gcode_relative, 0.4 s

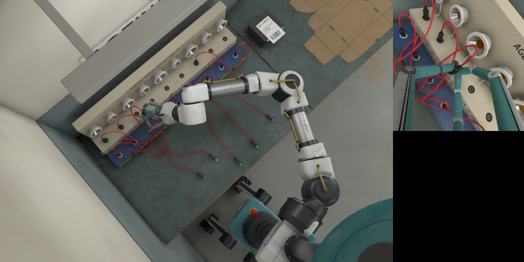R 757 -42 160, 65 31 -69, 43 -90 0, 4, tips 0 -16 197, 0 3 198, -6 2 201. Base. Camera 381 68 1525, 12 -13 -98, -77 -64 0

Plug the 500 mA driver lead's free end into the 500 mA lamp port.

G91 G1 X21.3 Y9.0 Z-7.9 A2.8 B-5.4 C0.0 S78.3
M100 (thumb) 0.0 -3.8 3.0
M100 (index) 3.4 2.2 4.3
M100 (middle) -3.1 1.8 4.6
